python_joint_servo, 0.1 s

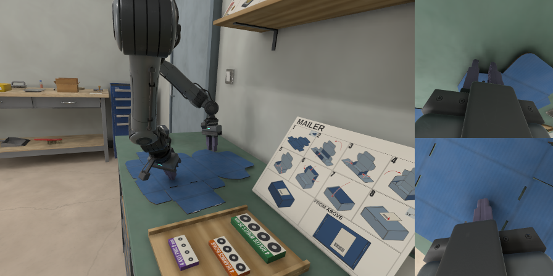R joints -1 26 -88 72 22 -15 27, 150 -47 21, 37 44 -82, 76 -65 0, 0. L joints 8 4 -3 49 -18 -52 52, 406 220 16, 5 -12 -99, 57 -81 13, 22. Torso joints 757. Base. Camera 5 -790 395, 33 90 -29, 94 -33 6
right.servo_j([-0.012, 0.460, -1.544, 1.253, 0.386, -0.270, 0.474])
right.gripper.move(0.000)
left.servo_j([0.134, 0.065, -0.053, 0.849, -0.316, -0.902, 0.909])
left.gripper.move(0.022)
torso.move(0.757)
base.move(0.000, 0.000, 0.000)

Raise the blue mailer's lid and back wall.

right.servo_j([-0.011, 0.448, -1.543, 1.229, 0.380, -0.263, 0.479])
left.servo_j([0.180, 0.053, -0.077, 0.795, -0.290, -0.974, 0.920])
